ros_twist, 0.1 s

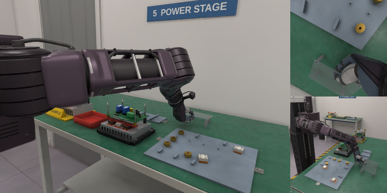R 715 -199 45, 94 -24 -25, -25 7 -97, 0, tips 12 34 104, 19 44 105, 4 45 105, -8 36 47, -18 35 43. Base. Camera -59 -476 324, 80 55 -24, 57 -82 2

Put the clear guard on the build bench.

twist: {linear: {x: 0.001, y: 0.000, z: -0.023}, angular: {x: 0.05, y: 0.25, z: 0.00}}
gripper: {position: 0.000}
thumb: {thumb_x: -0.008, thumb_y: -0.067, thumb_z: 0.033}
index: {index_x: 0.014, index_y: 0.038, index_z: 0.019}
middle: {middle_x: -0.001, middle_y: 0.035, middle_z: 0.020}
ring: {ring_x: 0.000, ring_y: 0.000, ring_z: 0.000}
little: {little_x: 0.000, little_y: 0.000, little_z: 0.000}
cmd_vel: {linear: {x: 0.000, y: 0.000}, angular: {z: 0.00}}
